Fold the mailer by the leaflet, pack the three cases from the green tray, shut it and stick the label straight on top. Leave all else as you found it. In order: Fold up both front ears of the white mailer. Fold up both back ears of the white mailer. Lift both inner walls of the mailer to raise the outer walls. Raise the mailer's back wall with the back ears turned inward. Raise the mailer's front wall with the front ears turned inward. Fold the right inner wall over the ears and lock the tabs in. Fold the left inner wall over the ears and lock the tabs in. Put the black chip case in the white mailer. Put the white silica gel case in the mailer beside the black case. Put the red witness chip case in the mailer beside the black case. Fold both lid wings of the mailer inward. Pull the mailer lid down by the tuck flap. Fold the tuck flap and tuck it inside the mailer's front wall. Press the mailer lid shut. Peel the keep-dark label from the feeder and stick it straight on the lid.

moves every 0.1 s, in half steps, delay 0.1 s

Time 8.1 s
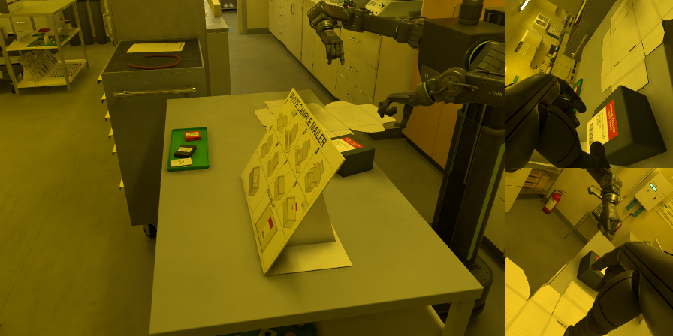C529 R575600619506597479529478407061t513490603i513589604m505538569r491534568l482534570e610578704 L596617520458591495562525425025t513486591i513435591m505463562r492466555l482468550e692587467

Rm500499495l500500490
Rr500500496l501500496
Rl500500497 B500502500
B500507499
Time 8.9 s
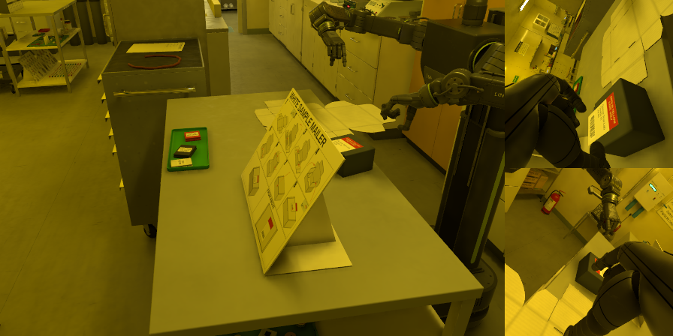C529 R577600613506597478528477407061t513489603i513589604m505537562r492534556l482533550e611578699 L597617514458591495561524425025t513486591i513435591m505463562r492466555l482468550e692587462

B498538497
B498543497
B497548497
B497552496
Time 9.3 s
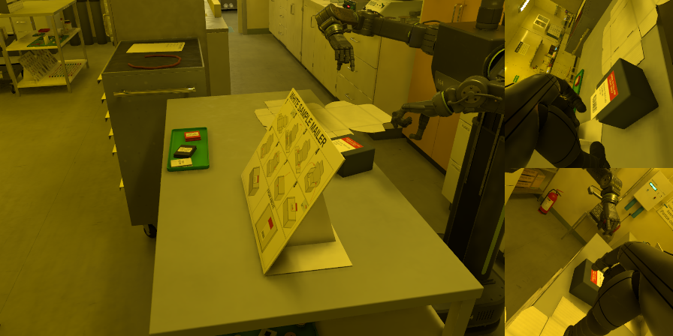C529 R581600597506597478527477407061t513489603i513589604m505537562r492534556l482533550e616578684 L600617498458591496561524424025t513486591i513435591m505463562r492466555l482468550e695587446

B497557496
B497561495
B497563495
B497566495
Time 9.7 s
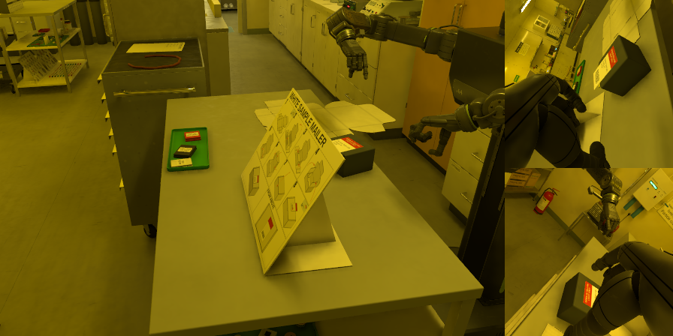C529 R586600574506597478526478406061t513489603i513589604m505537562r492534556l482533550e622578661 L604617475458591496560525424025t513486591i513435591m505463562r492466555l482468550e698587422

B497568495
B496569495
B496570495
B496571495
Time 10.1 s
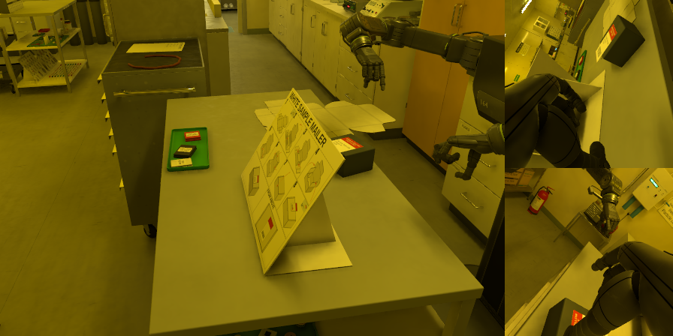C529 R592600546505597478525478406061t513489603i513589604m505537562r492534556l482533550e630578633 L609617447458591497559525423025t513486591i513435591m505463562r492466555l482468550e702587393

B496571495
B497570495
B497568495
B497566495
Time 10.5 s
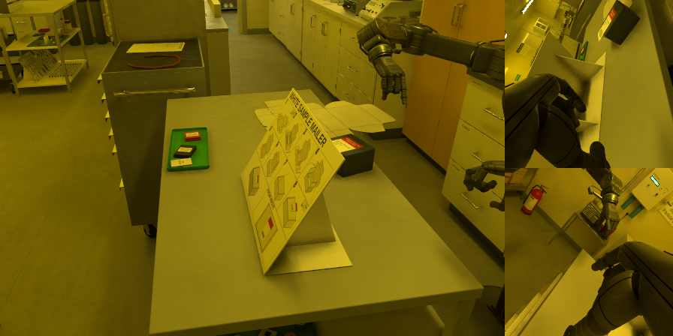C529 R598600517505598478523478405061t513489603i513589604m505537562r492534556l482533550e637578604 L613617418458591498557525422025t513486591i513435591m505463562r492466555l482468550e706587363

B496564495
B497561495
B497557496
B497553496
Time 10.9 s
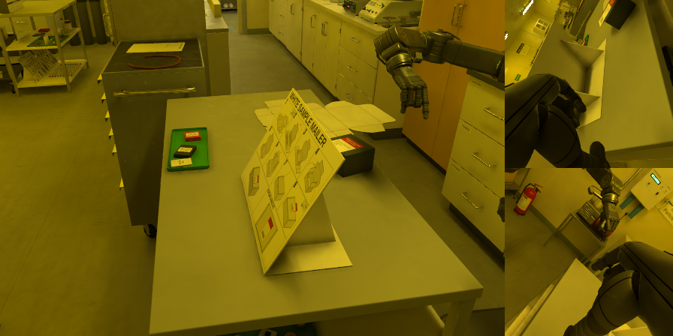C529 R603600492505598478522478405061t513489603i513589604m505537562r492534556l482533550e643578577 L617617392458591498556525421025t513486591i513435591m505463562r492466555l482468550e708587335

B497548496
B498543497
B498538497
B498533497
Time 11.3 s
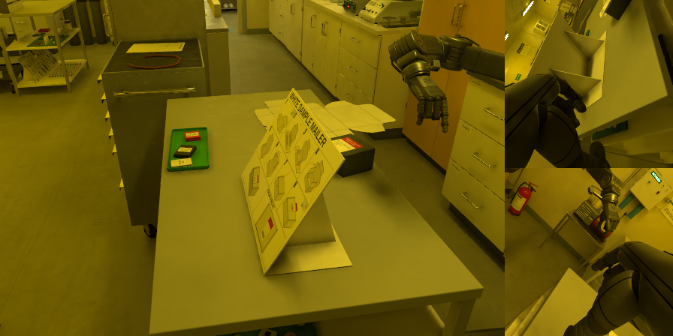C529 R607600473504598478521478405061t513489603i513589604m505537562r492534556l482533550e648578557 L619617373458591499555525420025t513486591i513435591m505463562r492466555l482468550e710587314

B499527498
B499521499
B499515499
R501500504 B499509499
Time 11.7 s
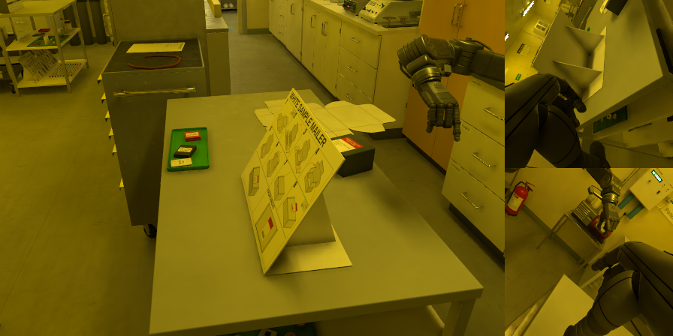C529 R608600462504598478520478405061t513489603i513589604m505537562r492534556l482533550e650578545 L620617362458591499555525420025t513486591i513435591m505463562r492466555l482468550e711587302

B500504499
B500506494
B500513487
B500521479
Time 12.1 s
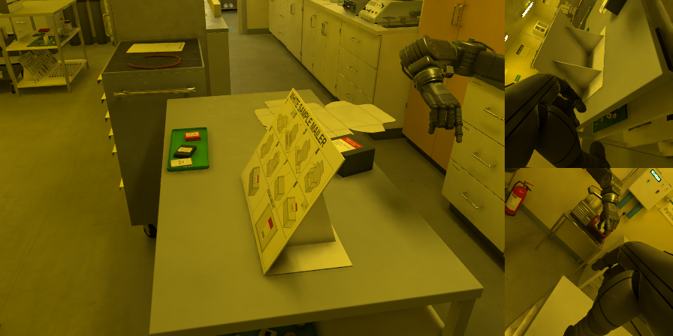C529 R609600462504597478519477404061t513489603i513589604m505537562r492534556l482533550e652578543 L620617362458591499554524419025t513486591i513435591m505463562r492466555l482468550e710587299

B500529471
B500537464
B500544458
B501550452
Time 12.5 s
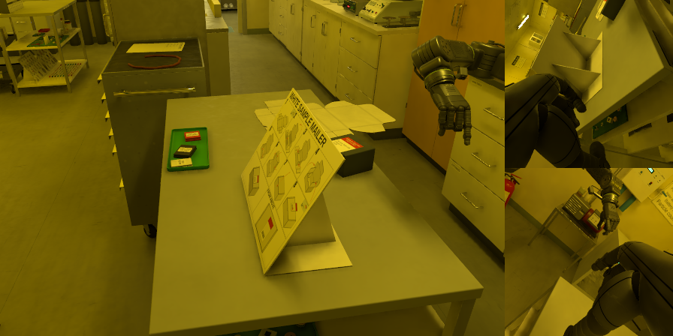C529 R613600458502597478510478403061t513489603i513589604m505537562r492534556l482533550e662578536 L615617357458591503546525415025t513486591i513435591m505463562r492466555l482468550e700587288

B502555446
B502559441
B502563438
B502566436
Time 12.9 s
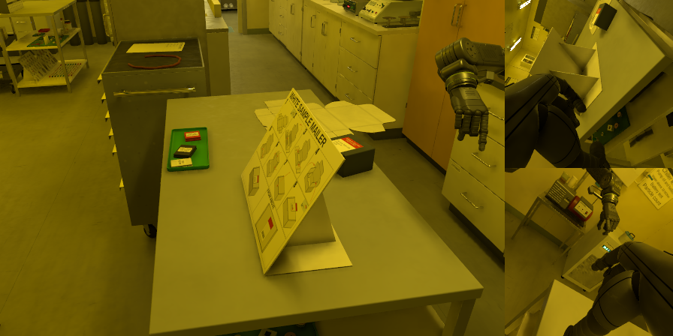C529 R620600451498597478494478403061t513489603i513589604m505537562r492534556l482533550e680578520 L604617351459591510531524408025t513486591i513435591m505463562r492466555l482468550e678587270

B502567434
B502568434
B503568434
B503566435
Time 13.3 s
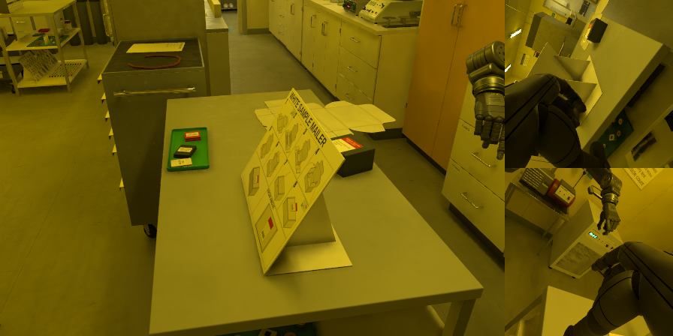C529 R626600440494597479475478406061t513489603i513589604m505537562r492534556l482533550e699578497 L591617346462591518512525404025t513486591i513435591m505463562r492466555l482468550e648587252

B502564437
B502561440
B502557443
B501552448
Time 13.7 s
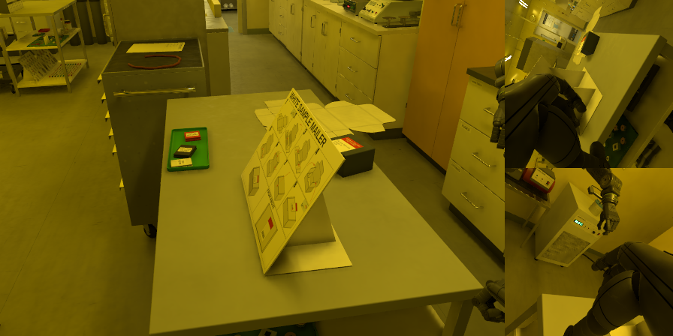C529 R630600430490598480457478412061t513489603i513589604m505537562r492534556l482533550e712578471 L577617343466591525494525403025t513486591i513435591m505463562r492466555l482468550e615587240

B500547454
B500541461
B500533468
B500525475
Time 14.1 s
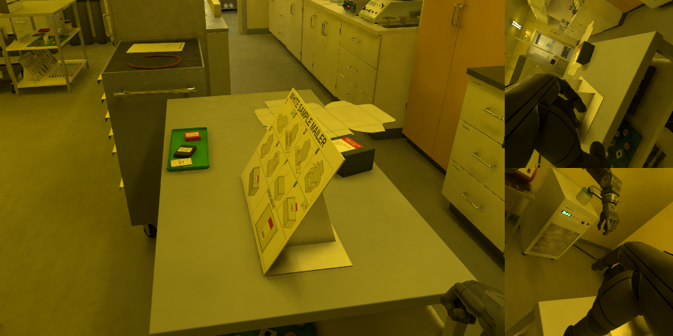C529 R631600422487598482446478419061t513489603i513589604m505537562r492534556l482533550e719578451 L568617343470591530481525405025t513486591i513435591m505463562r492466555l482468550e590587236

B500518482
B500510490
hold
hold
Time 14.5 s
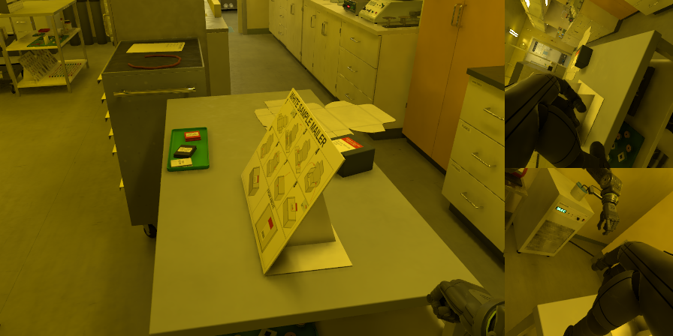C529 R631600419487598482442478421061t513489603i513589604m505537562r492534556l482533550e721578443 L565617344471591531477525406025t513486591i513435591m505463562r492466555l482468550e579587236

B500500499
B501505495
B503514486
B506525475
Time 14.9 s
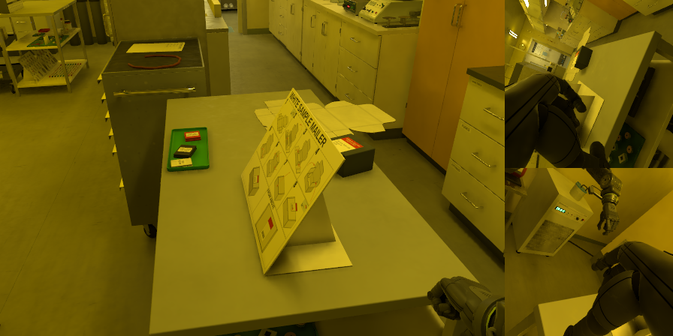C529 R632600420486597482442477422061t513489603i513589604m505537562r492534556l482533550e721578442 L565617345471591531476524406025t513486591i513435591m505463562r492466555l482468550e579587236

B509535464
B512544455
B514551448
B516557442
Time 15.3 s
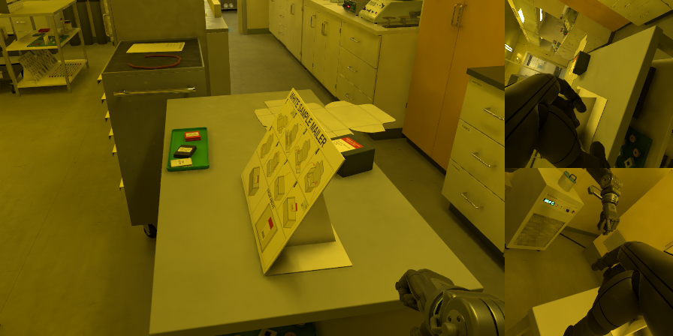C529 R629600416484597484433478429061t513489603i513589604m505537562r492534556l482533550e720578430 L554617350475591534465525410025t513486591i513435591m505463562r492466555l482468550e558587239

B517561438
B518563435
B518562435
B517561437
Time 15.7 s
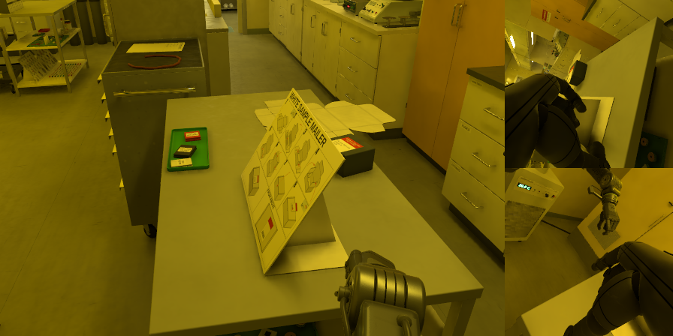C529 R625600411482597487421478443061t513489603i513589604m505537562r492534556l482533550e717578408 L538617360482591538449525418025t513486591i513435591m505463562r492466555l482468550e522587251

B516557441
B514552447
B512544455
B510536463
